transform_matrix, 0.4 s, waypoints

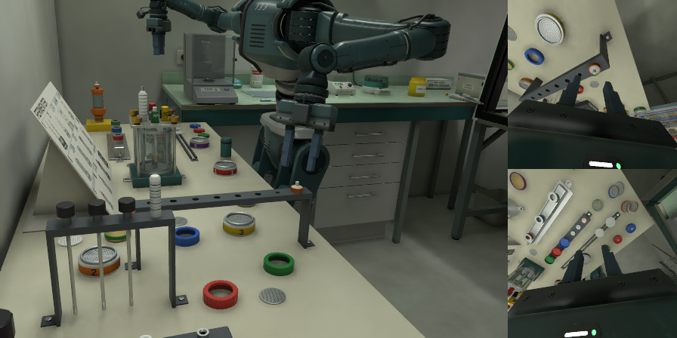R 359 -418 329, 0 0 -100, -53 -85 0, 34. L 205 567 187, 20 22 -95, -71 71 1, 42. Base. Camera 569 1323 449, -32 -89 -32, -95 32 5
right matrix: 0.846 -0.533 -0.003 0.359 -0.533 -0.846 0.003 -0.418 -0.005 -0.001 -1.000 0.329; gripper: 0.034
left matrix: -0.678 -0.706 0.205 0.205 -0.672 0.708 0.216 0.567 -0.297 0.009 -0.955 0.187; gripper: 0.042
base: 0.000 0.000 0.000

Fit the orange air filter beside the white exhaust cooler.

left matrix: -0.671 -0.712 0.209 0.204 -0.677 0.703 0.218 0.570 -0.302 0.004 -0.953 0.146
